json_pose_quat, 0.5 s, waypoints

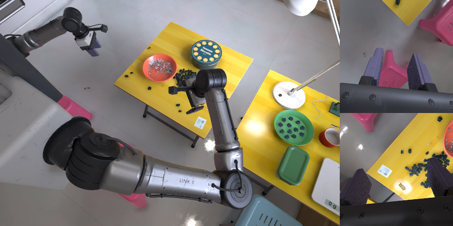R 407 -273 836, -12 38 -92, 58 78 25, 94. L 426 255 782, 10 -19 -98, -85 -52 2, 42. Base. Camera 62 -438 1525, 34 25 -91, 55 -83 -2
{"right": {"position": [0.407, -0.273, 0.836], "rotation": [0.115, -0.287, -0.936, -0.168], "gripper": 0.094}, "left": {"position": [0.426, 0.255, 0.782], "rotation": [0.061, 0.868, -0.484, 0.092], "gripper": 0.042}, "base": [0.000, 0.000, 0.000]}

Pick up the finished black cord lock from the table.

{"right": {"position": [0.443, -0.164, 0.769], "rotation": [0.283, -0.454, -0.787, -0.308]}, "left": {"position": [0.456, 0.119, 0.702], "rotation": [0.119, 0.822, -0.531, 0.165], "gripper": 0.031}}
